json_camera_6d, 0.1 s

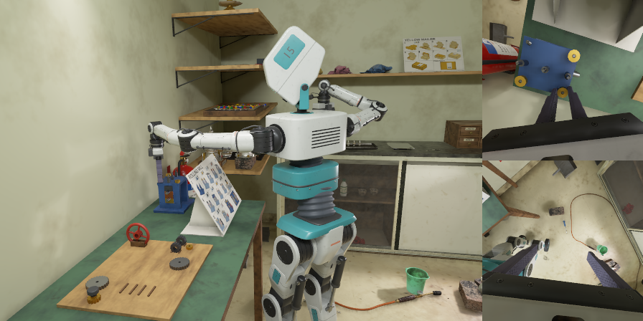R 451 -152 1887, 2 97 24, 81 -16 56, 128. L -404 93 1701, 2 97 24, 25 23 -94, 26. Base. Camera 659, -2 -97 -24
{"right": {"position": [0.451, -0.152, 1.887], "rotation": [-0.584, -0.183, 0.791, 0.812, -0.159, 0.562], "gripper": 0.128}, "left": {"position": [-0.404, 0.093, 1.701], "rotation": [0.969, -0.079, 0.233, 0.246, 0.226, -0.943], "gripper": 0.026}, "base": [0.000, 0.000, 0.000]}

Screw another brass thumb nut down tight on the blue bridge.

{"right": {"position": [0.451, -0.152, 1.887], "rotation": [-0.584, -0.183, 0.791, 0.812, -0.159, 0.562], "gripper": 0.128}, "left": {"position": [-0.404, 0.093, 1.701], "rotation": [1.000, -0.015, -0.027, -0.022, 0.240, -0.971], "gripper": 0.000}, "base": [0.000, 0.000, 0.000]}
